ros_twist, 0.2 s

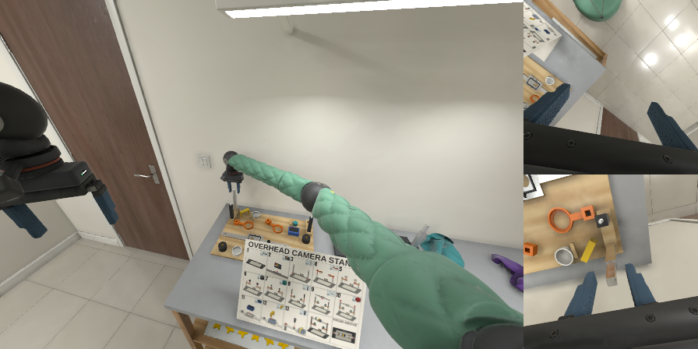R 1017 -117 188, 0 -1 -100, 49 87 -1, 41. L 499 255 538, 0 0 -100, 0 100 0, 110. Base. Camera 153 -23 797, 83 -25 -50, -29 -96 0

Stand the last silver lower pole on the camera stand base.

right_twist: {linear: {x: 0.000, y: 0.004, z: -0.100}, angular: {x: 0.00, y: 0.00, z: 0.00}}
right_gripper: {position: 0.041}
left_twist: {linear: {x: 0.000, y: 0.000, z: 0.000}, angular: {x: 0.00, y: 0.00, z: 0.00}}
left_gripper: {position: 0.110}
cmd_vel: {linear: {x: 0.000, y: 0.000}, angular: {z: 0.00}}
